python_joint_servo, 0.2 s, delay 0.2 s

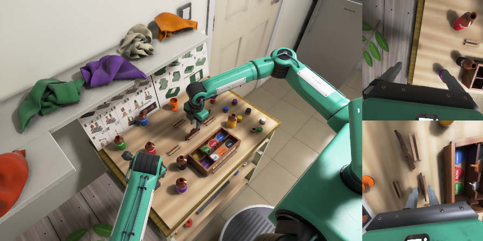R joints 95 16 -100 85 -84 82 -22, 619 -10 86, 0 0 -100, -100 0 0, 26. L joints 109 70 -104 123 89 -83 52, 502 343 151, 17 0 -98, 0 -100 0, 110. Torso joints 553. Base. Camera 163 466 953, 47 -40 -79, -68 -74 -3
right.servo_j([1.667, 0.287, -1.749, 1.488, -1.468, 1.423, -0.390])
right.gripper.move(0.026)
left.servo_j([1.905, 1.226, -1.824, 2.144, 1.557, -1.455, 0.913])
left.gripper.move(0.110)
torso.move(0.553)
base.move(0.000, 0.000, 0.000)

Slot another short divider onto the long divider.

right.servo_j([1.636, 0.282, -1.765, 1.481, -1.495, 1.396, -0.392])
left.servo_j([1.905, 1.225, -1.824, 2.143, 1.556, -1.455, 0.913])
base.move(0.000, 0.000, 0.001)
